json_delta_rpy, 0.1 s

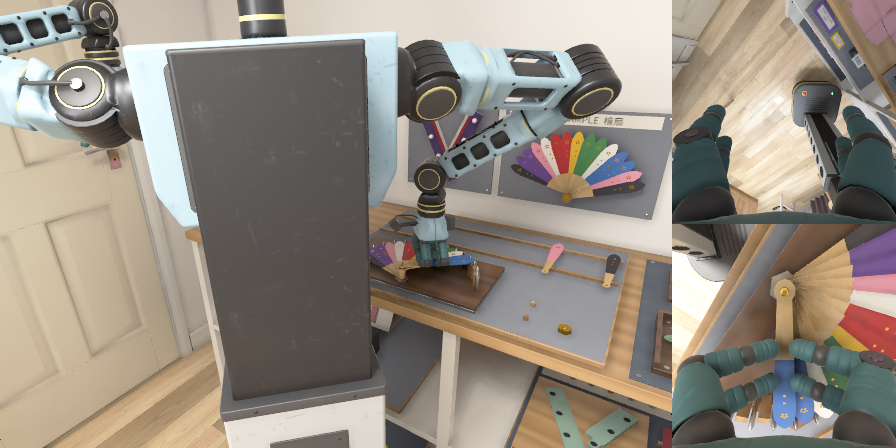R 239 -319 835, 0 0 -100, 100 -10 0, 7, tips 19 -11 109, 19 12 109, -19 14 108, -19 -13 109. L 362 306 1165, 0 0 -100, 0 -100 0, 112, tips 19 66 131, 19 -66 131, -19 -66 131, -19 66 131. Base. Camera -574 8 1322, 91 -13 -40, -16 -99 -5

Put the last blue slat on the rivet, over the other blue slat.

{"right": {"position": {"x": 0.4, "y": 0.2, "z": -0.5}, "grip": 0.13, "thumb": {"thumb_x": 0.0, "thumb_y": -2.5, "thumb_z": -0.1}, "index": {"index_x": 0.0, "index_y": 2.6, "index_z": 0.0}, "middle": {"middle_x": 0.0, "middle_y": 2.6, "middle_z": 0.0}, "ring": {"ring_x": 0.0, "ring_y": -2.5, "ring_z": 0.0}}}
